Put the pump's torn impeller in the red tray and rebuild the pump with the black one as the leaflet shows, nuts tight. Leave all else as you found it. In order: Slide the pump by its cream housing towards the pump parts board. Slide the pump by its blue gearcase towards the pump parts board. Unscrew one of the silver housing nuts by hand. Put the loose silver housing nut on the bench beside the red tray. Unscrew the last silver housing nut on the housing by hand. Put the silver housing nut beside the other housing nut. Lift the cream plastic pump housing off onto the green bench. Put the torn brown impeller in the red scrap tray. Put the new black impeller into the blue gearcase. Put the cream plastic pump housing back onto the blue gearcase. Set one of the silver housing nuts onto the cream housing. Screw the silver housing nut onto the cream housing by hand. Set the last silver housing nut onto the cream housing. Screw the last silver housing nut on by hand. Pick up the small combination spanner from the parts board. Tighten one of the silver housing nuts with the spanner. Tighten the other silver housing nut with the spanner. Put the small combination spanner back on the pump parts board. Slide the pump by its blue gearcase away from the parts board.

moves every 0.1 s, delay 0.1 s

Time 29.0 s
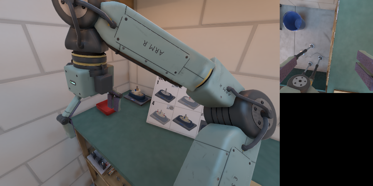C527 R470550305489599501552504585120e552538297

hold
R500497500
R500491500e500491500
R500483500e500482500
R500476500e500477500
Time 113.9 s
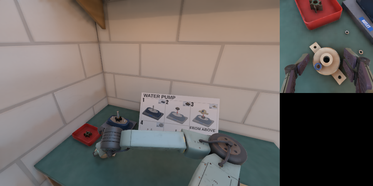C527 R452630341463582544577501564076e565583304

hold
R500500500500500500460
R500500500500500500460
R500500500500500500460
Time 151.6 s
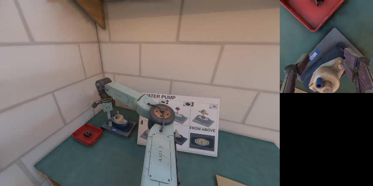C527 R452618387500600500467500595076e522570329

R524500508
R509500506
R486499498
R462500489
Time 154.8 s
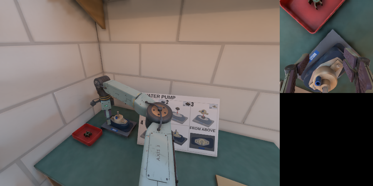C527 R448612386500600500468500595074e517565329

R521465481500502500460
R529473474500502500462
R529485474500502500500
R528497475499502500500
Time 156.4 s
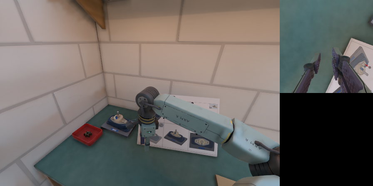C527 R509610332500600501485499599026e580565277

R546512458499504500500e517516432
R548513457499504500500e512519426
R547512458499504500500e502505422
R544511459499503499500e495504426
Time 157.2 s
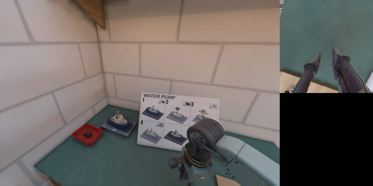C527 R544619299500600501494499600026e585574219

hold
hold
B500500499
B500500492
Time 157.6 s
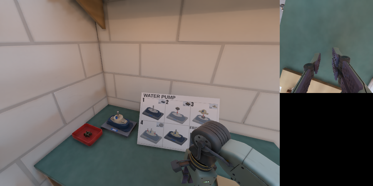C527 R545619299500600500495500600026e585574219

B500500479
B500500463
B500500449
B500500438
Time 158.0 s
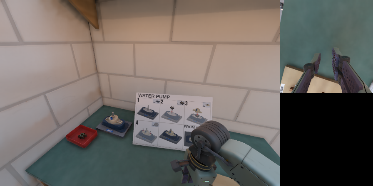C527 R545619299500600500495500600026e586574217

B500500432
B500500430
B500500429
B500500434
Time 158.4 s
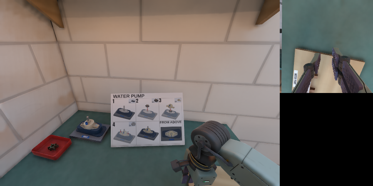C527 R545619299500600500495500600026e586574217

B500500444
B500500455
B500500470
B500500486
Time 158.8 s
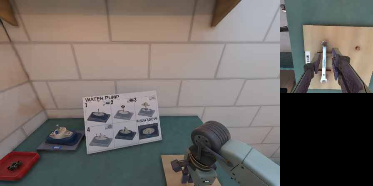C527 R545619299499600500495500600026e585574219

hold
hold
hold
hold
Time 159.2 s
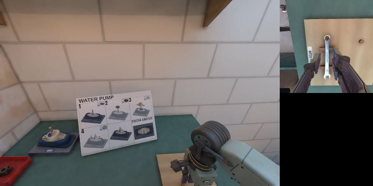C527 R545619299500600500495500600026e585574219

R507504501
R513508502
R514510502
R512510502
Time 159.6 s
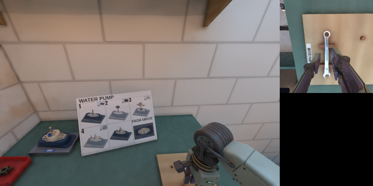C527 R548621299500600500495500600026e585575218

R507512501500499499500
R503514500
R500514500
R499511500
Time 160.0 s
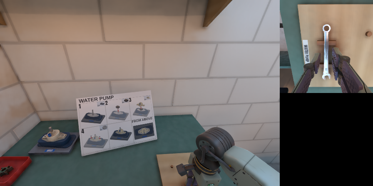C527 R551627300500600500494500600026e585578217

R500506500
R500502500
hold
R500500500500500500474
hold
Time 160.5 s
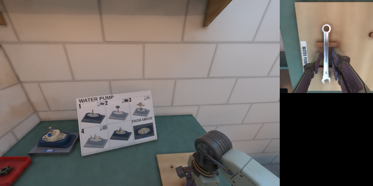C527 R550629300500600500494500600026e585580217

hold
hold
hold
hold
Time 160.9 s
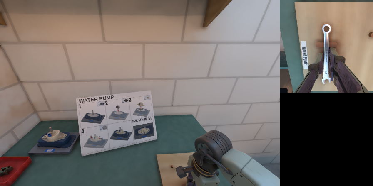C527 R550629300500600500494500600010e585580217

hold
hold
hold
hold
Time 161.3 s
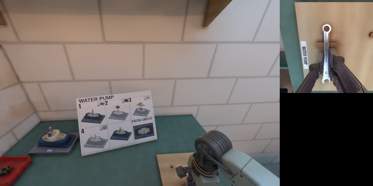C527 R550629300500600500494500600010e585580217

R500493500
R500486500
R500483500
R500484500
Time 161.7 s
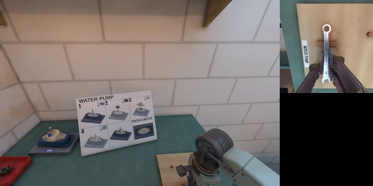C527 R550625300501600500494500600010e585578217

R500490500
hold
hold
B500500501
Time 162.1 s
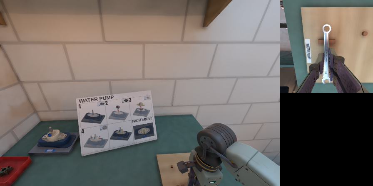C527 R550622300500600500494500600010e585576218

B500500508
B500500522
B500500538
B500500551
B500500562
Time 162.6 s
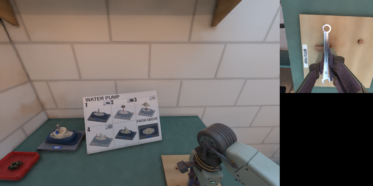C527 R550622300500600500494500600010e585576218

B500500569
B500500573
B500500571
B500500566
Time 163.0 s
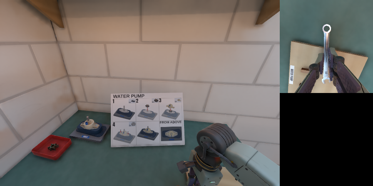C527 R550622300501600500494500600010e584576220

B500500556
B500500543
B500500529
B500500514
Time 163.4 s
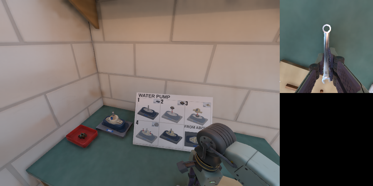C527 R550622300501600500494500600010e585576218

hold
R500500500500500501500
hold
hold
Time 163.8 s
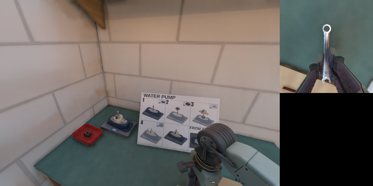C527 R550622300500600500494500600010e585576218

R489495509500505500500
R476489520500510500500
R463485531500515500500
R454484537500518500500
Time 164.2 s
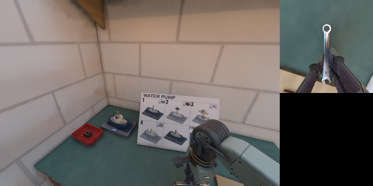C527 R544619305500600500503500600010e587570230

R449485540500520500500
R449486541501521500500
R449486542501521500500e484473568
R449486541501521501500e481486568
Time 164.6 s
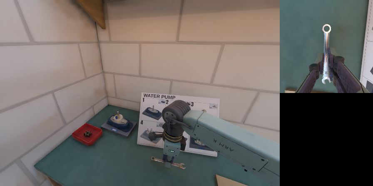C527 R526614319501600499528501596010e584558252

R448486542501521501500e477493569
R449487542501521500500e472497567
R450486542501521500500e467499564
R450486544501522500500e463502561
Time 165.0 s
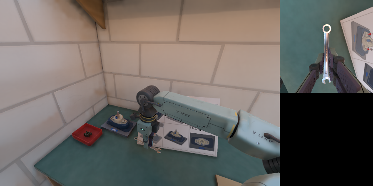C527 R502607339501600499558500581010e571553287

R454486546501522500500
R458486550500523500500
R471489551501522500500
R482494551501520500500
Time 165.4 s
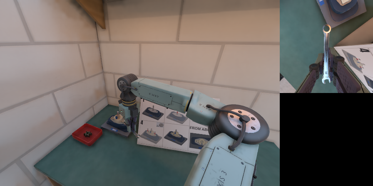C527 R485602355501600498579500562010e557551303

R492509539501514500500
R498523525501509500500
R501530511
R502528503
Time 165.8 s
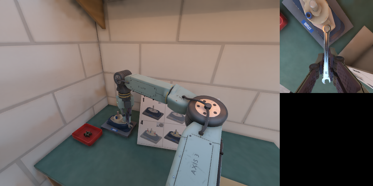C527 R480606372501600498591500542010e546553313

R502523500
R501516500
hold
R500502500
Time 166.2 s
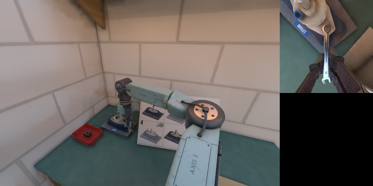C527 R480614372501600499591500542010e547556313

R500500500
hold
R500501500
R501503500
R501505500501500501500
R501505500
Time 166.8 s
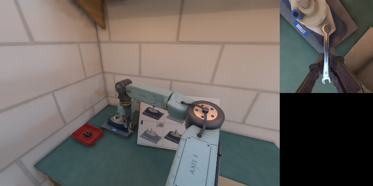C527 R480616372501600499590500543010e548557313

R500503500
R500502500
R500502500
hold
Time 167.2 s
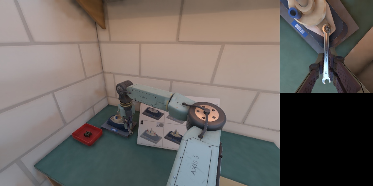C527 R480617372500600500591500542010e548558313

R500501500
R500501500
R500502500
hold
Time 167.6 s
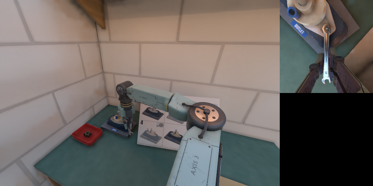C527 R480618372500600500591500543010e548558313

hold
hold
R496500499499508500500
R491500497499517499500
R487500497499525499500
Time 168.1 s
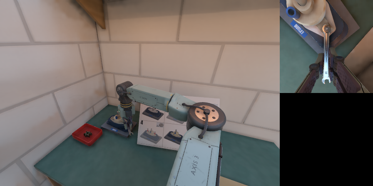C527 R479618372500600499593500536010e547557314

R484500498500530500500e491496504
R483500499500532501500e493508508
R482500501500532501500e492509509
R483500503500532501500
